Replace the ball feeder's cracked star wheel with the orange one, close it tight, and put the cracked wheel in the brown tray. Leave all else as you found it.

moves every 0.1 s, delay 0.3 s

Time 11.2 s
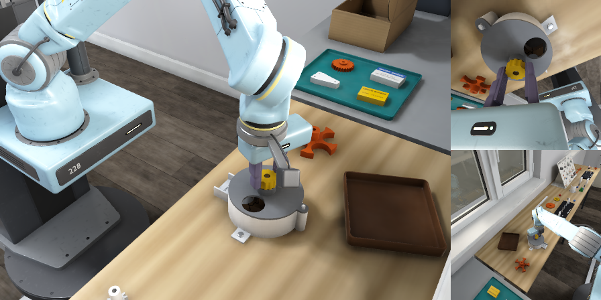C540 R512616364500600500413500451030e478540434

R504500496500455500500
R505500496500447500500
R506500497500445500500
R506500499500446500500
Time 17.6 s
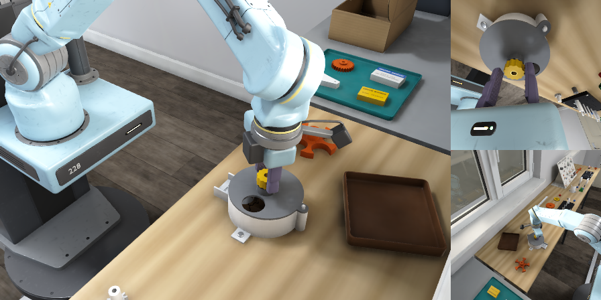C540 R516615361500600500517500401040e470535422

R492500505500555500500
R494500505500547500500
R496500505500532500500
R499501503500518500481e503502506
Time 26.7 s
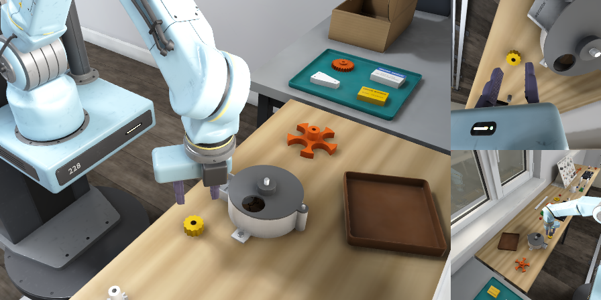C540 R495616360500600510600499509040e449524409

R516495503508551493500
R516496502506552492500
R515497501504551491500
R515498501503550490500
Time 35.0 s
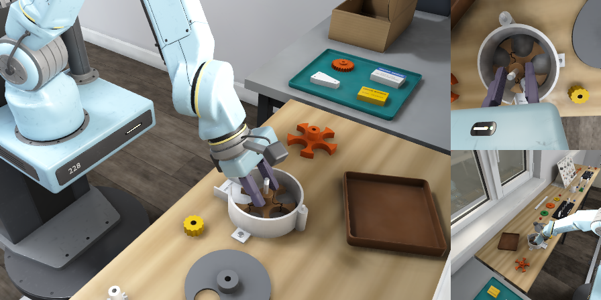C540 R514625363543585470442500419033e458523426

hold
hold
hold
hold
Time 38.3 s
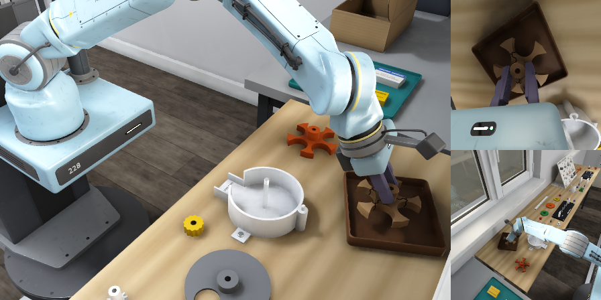C540 R562620359546585475453500412023e484551428

R500505500500499500510
R499501499
R499501497
R499500498
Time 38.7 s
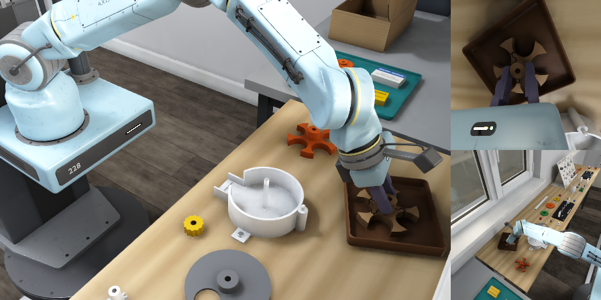C540 R563625359546585475453500412023e486554428

hold
hold
hold
hold
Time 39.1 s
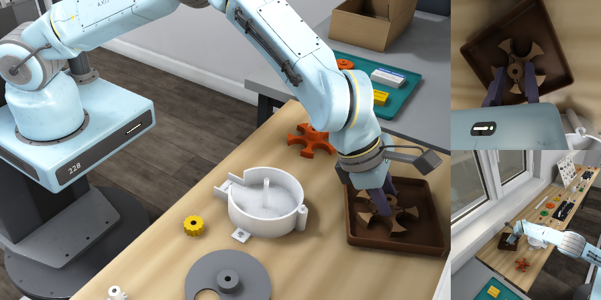C540 R563625358547585476454500411033e486554427

hold
R500489500
R499480503
R491481520500498500500
R483489538500495501500
R479493547500493501500
R478498550500493501503
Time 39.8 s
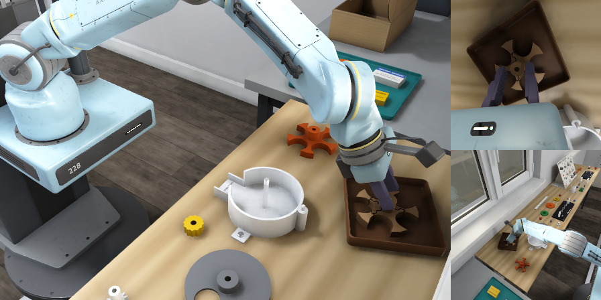C540 R562621359547585476454500411033e485552428

R478500550501493501500
R478501551501493501500
R478502549500494501500
R479503548500494502500
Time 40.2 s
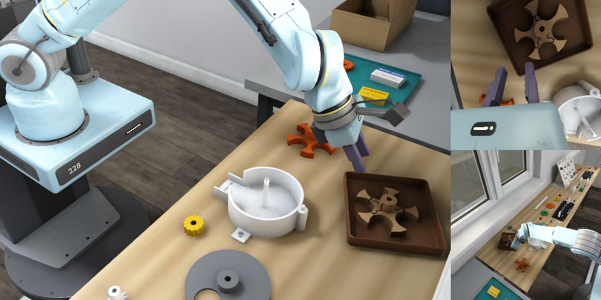C540 R556617374548585479460500408033e477538439

R483505537501495502500
R489505525501496501500
R495503512
R498501504
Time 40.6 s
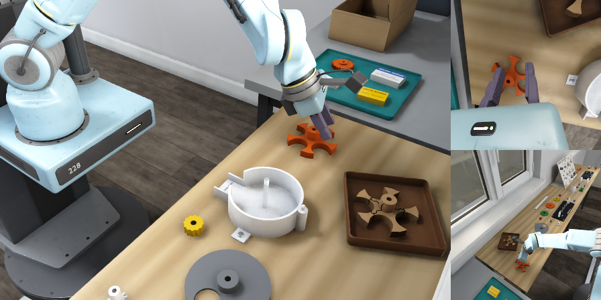C540 R545618399549586485471499404036e467527448

hold
hold
R501506500500500500497
R501513499500500500496
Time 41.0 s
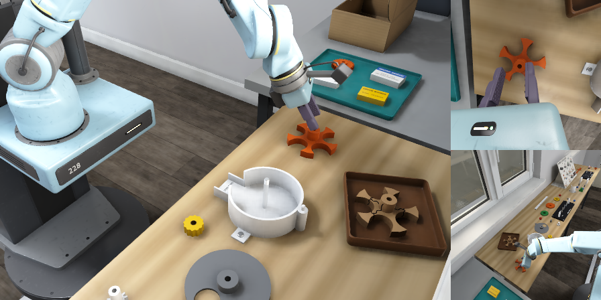C540 R542619406548587487474500403036e464525450

R500515499
R500513500
R501509501
R501505502
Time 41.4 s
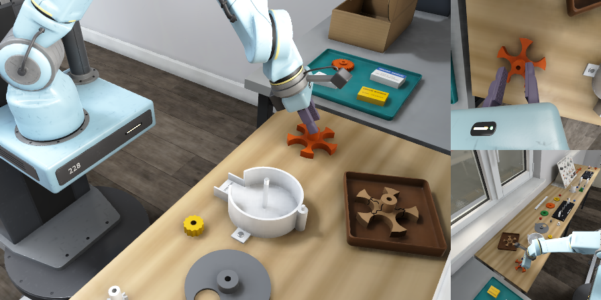C540 R542622406548587487474500403032e465526449

hold
hold
R500500500500500500482
hold
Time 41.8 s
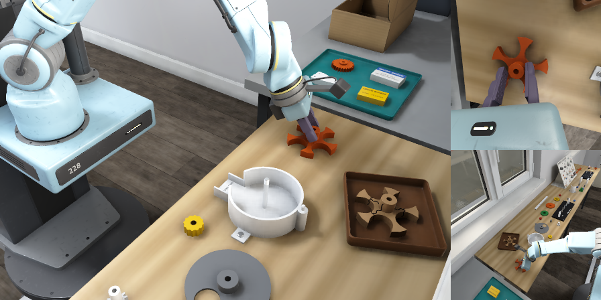C540 R543626406548587487474500403032e467527447

hold
hold
hold
hold
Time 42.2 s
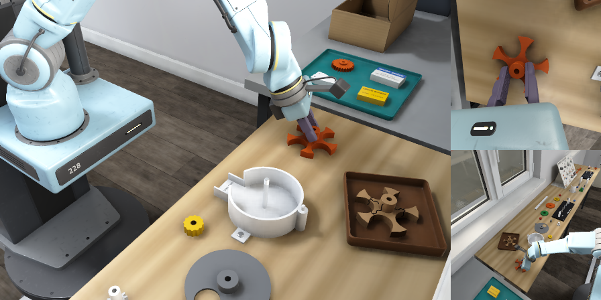C540 R543626406548587487474500403023e467527447

hold
hold
R500495500
R499488499
R495477493500502500500
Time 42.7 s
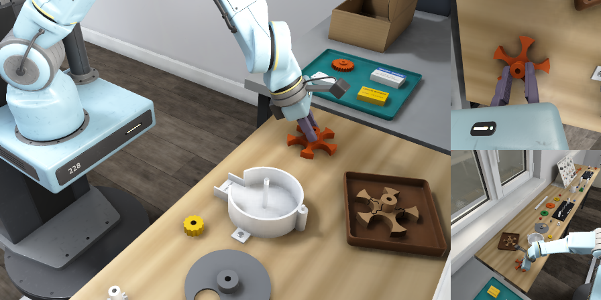C540 R543626406548587487474500403022e467527447

R490469484500504500500
R483469473500506500500
R478477465500508500500
R476484460500510500500
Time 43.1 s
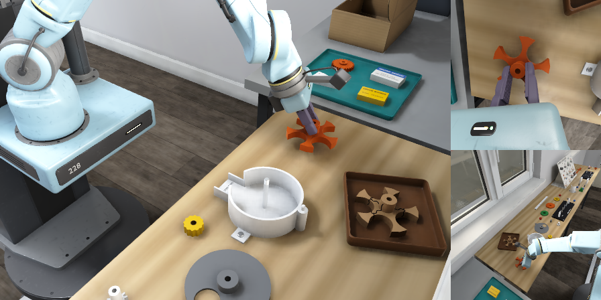C540 R542621405548587487473500404022e465525449

R474489459500510500500
R474493458500510500500
R474495458500510500500
R474497458500510500500
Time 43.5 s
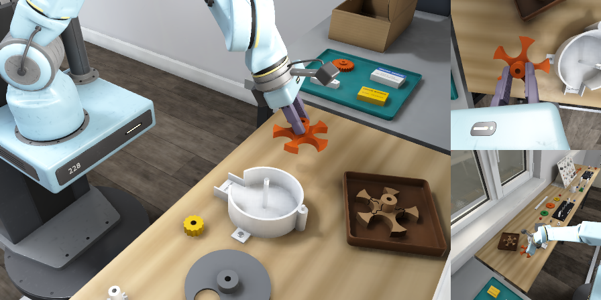C540 R531609389546586480460500408022e459520448

R475498461500509500500
R480499469500508500500
R487499479499505500500
R494500490
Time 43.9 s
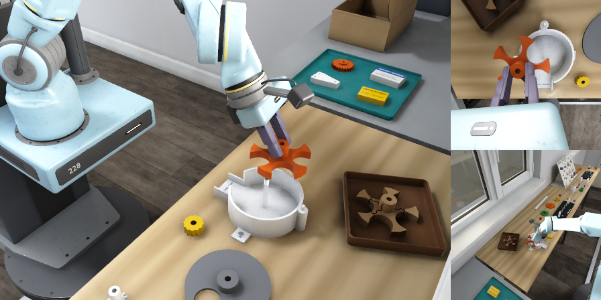C540 R519608370543586474447501415022e457519441

R498500496500501500500
R500500500
hold
hold
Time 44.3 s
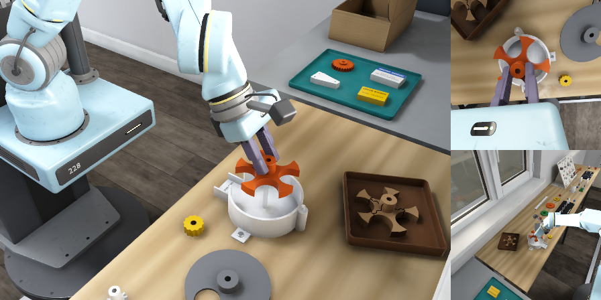C540 R514607363541586471442500419022e456520437

R500501501
R500503501
R500505501
R500507500
R500509500
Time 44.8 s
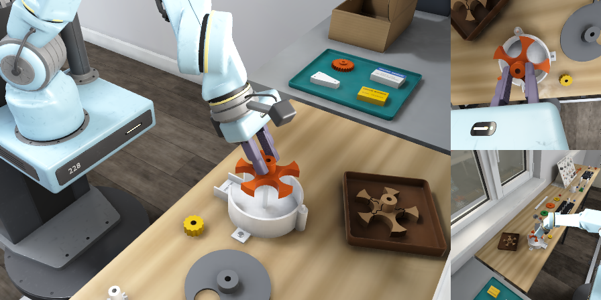C540 R514608363541586471442500419022e456520437

R500511500e501502493
R500512500e501502492
R500512500e502503493
R500512500
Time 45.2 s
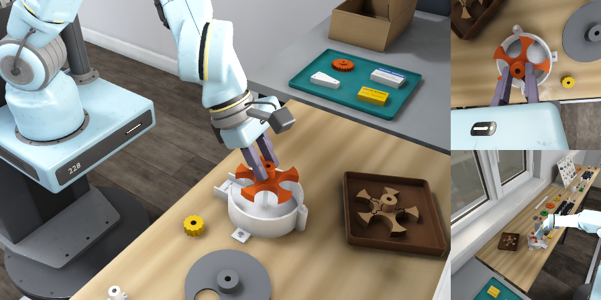C540 R514611363541586471442500419022e457520436

R500514500
R500516500
R500517500
R500514501
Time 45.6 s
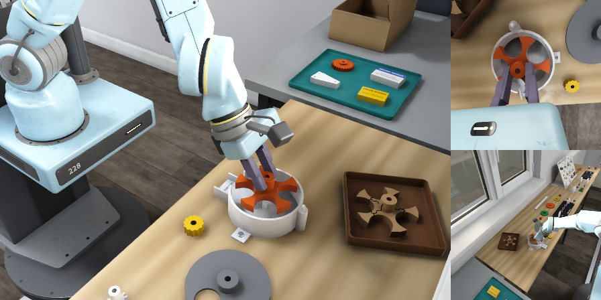C540 R514616363541586471442500419022e458522433

R500510500
R500505500
R500503500
hold
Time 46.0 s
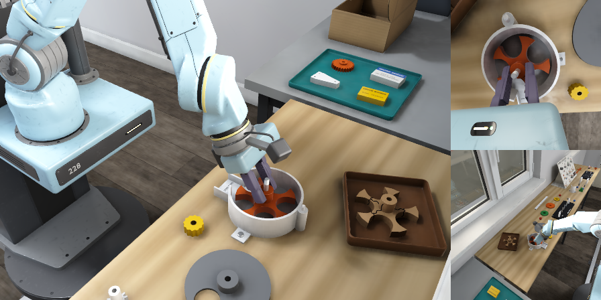C540 R514623363541586471441500419022e459524429

hold
hold
R500500500500500500511
hold
hold
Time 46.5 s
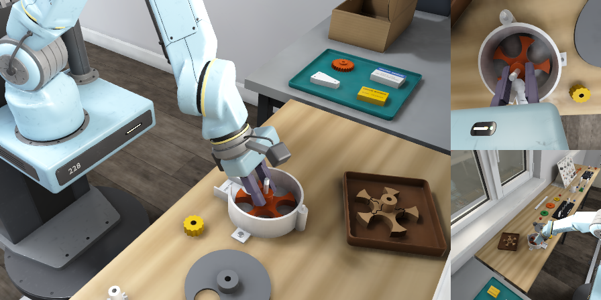C540 R514625363541586471442500419022e460524428

hold
hold
R499498498
R498493498
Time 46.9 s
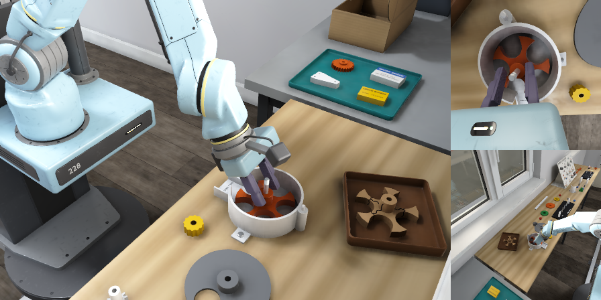C540 R514625363541586471442500419033e460524428

R499485498
R500476500
R500468500
R495470490500502500503
R487480473500505500500
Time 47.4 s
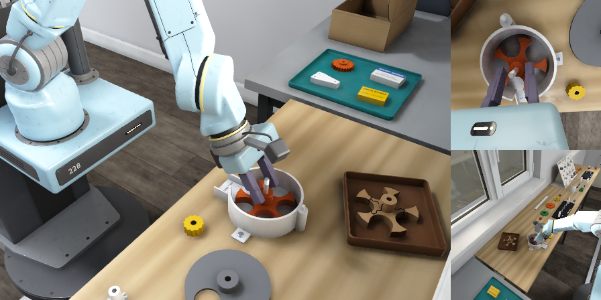C540 R514621362541586471442500419033e459523429

R481491459500508500504
R479497455500509500500
R478502454500509500503
R477506454500509500500
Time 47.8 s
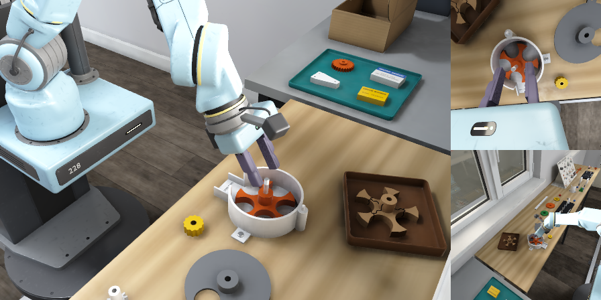C540 R512610359541586470440500420036e456520432

R480515458500508500500
R484527466499507500500
R489531477499505500500
R494527488
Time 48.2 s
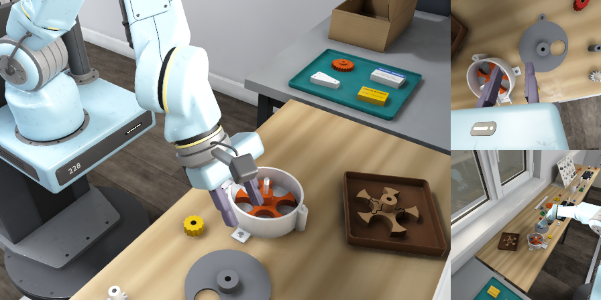C540 R502609340536586465430500429041e458525422

R498517496
R500507500
hold
hold
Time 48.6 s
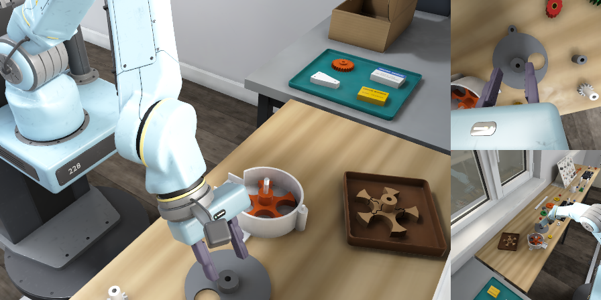C540 R496622326533586461424500435041e461531412

R501509501500500500497
R502517501
R502514501
R502505502
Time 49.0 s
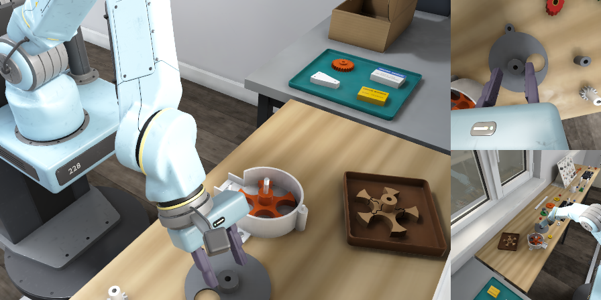C540 R496624326533586461424500435041e461532411

R502501502
R501501501
hold
R500500500500500500482
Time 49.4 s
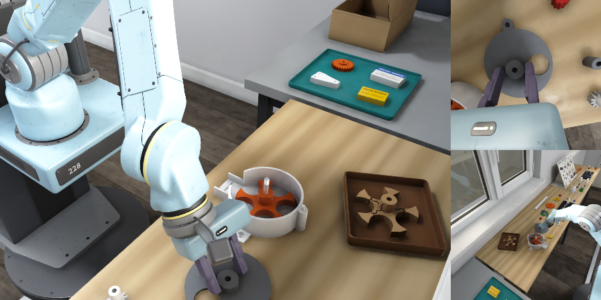C540 R497629327533586461424500435038e462534409

hold
hold
hold
hold
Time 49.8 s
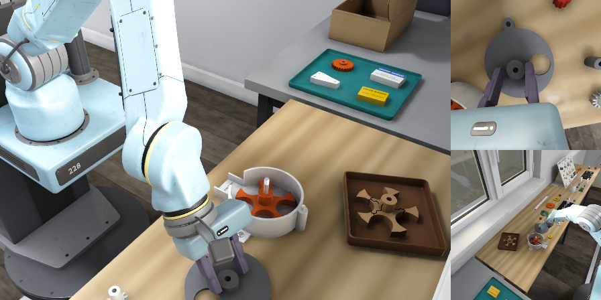C540 R497629327533586461424500435037e462534409

hold
hold
hold
R499495500
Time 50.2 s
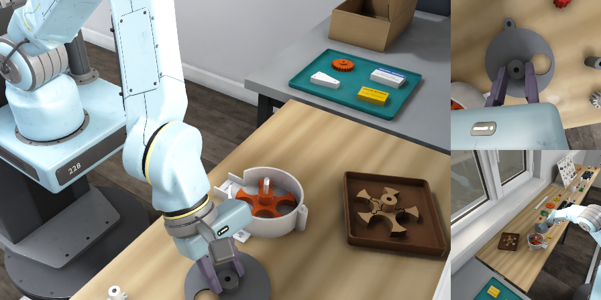C540 R497629327533586461424500435029e462534409

R500487500
R502473504
R505462510500498500500
R509460521500496500500
R514467532500494500500
